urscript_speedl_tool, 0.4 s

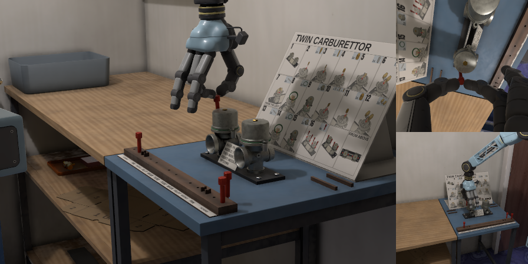R 34 285 1494, 3 100 1, -77 3 -64, 7, tips 0 -17 158, 30 95 176, 0 13 161, -30 95 176. Base. Camera 1232, -1 24 97, 100 3 0

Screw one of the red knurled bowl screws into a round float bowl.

speedl(in_tool([-0.001, 0.000, 0.008, -0.01, 0.00, 0.00]), a=5)
rq_move(255)
set_thumb([0.000, 0.000, 0.000])
set_index([0.000, 0.000, 0.000])
set_middle([0.000, 0.000, 0.000])
set_ring([0.000, 0.000, 0.000])
set_base([0.000, 0.000, 0.000])
